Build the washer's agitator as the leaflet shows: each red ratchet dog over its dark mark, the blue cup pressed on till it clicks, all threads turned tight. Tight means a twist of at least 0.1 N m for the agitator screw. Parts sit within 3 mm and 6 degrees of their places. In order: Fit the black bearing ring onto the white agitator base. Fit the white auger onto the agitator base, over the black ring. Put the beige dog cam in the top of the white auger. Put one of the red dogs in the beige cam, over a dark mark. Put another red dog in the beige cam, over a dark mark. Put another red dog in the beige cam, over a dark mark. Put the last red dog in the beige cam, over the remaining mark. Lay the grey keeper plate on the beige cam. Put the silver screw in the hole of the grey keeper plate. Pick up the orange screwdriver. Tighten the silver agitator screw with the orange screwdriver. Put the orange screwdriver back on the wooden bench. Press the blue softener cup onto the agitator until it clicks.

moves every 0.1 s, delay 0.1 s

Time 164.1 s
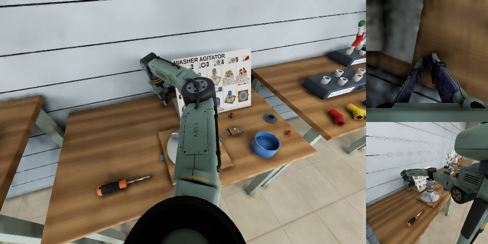C549 R477645420519597512418522448012e513573337 E502549

hold
hold
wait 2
R500502500500500500518
hold
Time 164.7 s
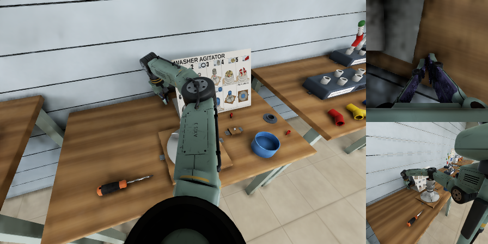C549 R477644420519597513418522448006e513572337 E502549

hold
hold
hold
hold
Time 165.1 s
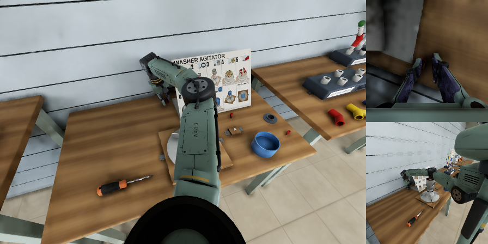C549 R477645420519597513418523448024e513572337 E502549

R500499500
R499496500
R497489500
R494481501
R492477503
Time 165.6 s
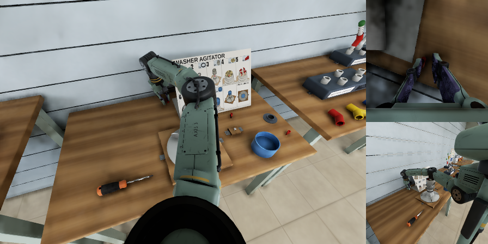C549 R476643420519597512418522448024e513572337 E502549

R491476505
R492481505
R494487504
R497493502
